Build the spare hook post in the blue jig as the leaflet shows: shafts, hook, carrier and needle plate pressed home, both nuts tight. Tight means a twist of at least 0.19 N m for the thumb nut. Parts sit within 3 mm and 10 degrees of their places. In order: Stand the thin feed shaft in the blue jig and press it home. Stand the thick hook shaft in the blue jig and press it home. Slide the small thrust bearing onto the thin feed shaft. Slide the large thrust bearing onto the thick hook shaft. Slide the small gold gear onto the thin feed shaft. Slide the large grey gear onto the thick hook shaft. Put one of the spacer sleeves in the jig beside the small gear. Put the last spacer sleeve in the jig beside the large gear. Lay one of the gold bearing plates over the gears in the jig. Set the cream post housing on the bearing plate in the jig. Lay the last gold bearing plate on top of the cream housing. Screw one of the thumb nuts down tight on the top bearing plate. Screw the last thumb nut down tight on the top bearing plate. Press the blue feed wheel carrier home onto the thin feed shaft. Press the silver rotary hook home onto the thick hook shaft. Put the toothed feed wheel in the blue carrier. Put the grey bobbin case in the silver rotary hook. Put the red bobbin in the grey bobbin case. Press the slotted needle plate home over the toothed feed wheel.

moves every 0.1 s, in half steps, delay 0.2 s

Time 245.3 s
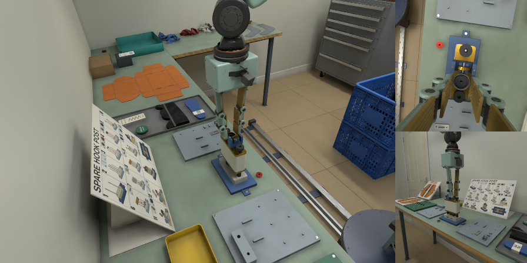C538 R517617401500600500407500464034e604453391

R508458497500516500500
R517454494500532500500
R525468492500548500500
R533488490500560500500
R533502490499564499500
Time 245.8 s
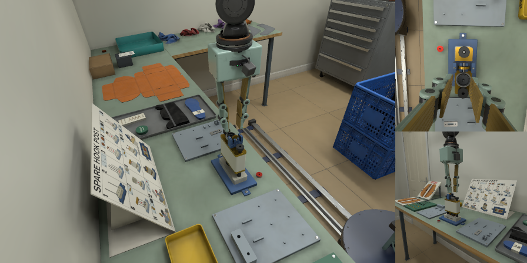C538 R520608400499600500401499485034e610447390

R535500490499566499500
R535500490500566497500
R534502489500566497500
R533500490499564499500
R535508490499564499500
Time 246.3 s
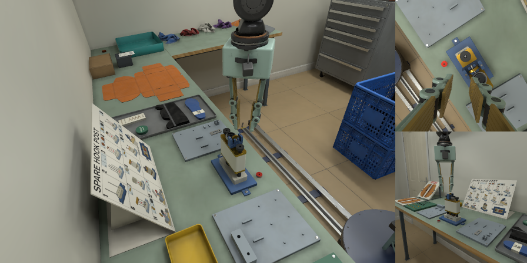C538 R529608397499600500410499544034e615443388

R533536490499562499500
R530572490499558499500
R527596493500554497500
R527602493500550500500
R525602492500548500500
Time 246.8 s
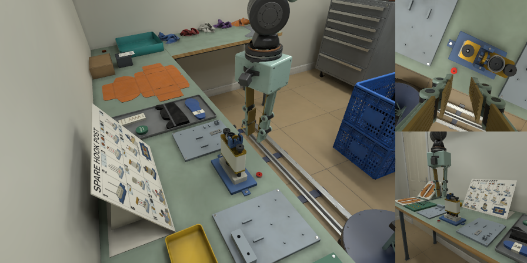C538 R537621395500600500447500585034e612446388

R525598492500546500500
R520586494500540500500
R517570494500532500500
R513546496500522503500
R508528497500514503500
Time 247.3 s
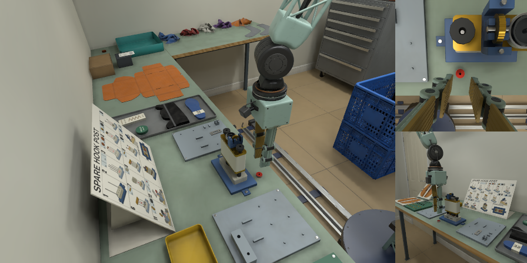C538 R543645393501600500483500599034e599457388

R504510499500506500500
R500504500
hold
hold
R500506500500506500500
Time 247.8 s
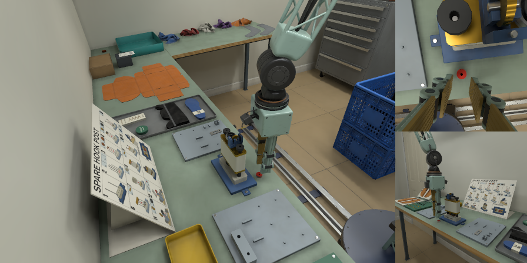C538 R544649393500600500490500599034e597459388

R501514499500516500500
R500524497500526500500
R499528496500532500500
R497528497500528500500
R499526499499520501500
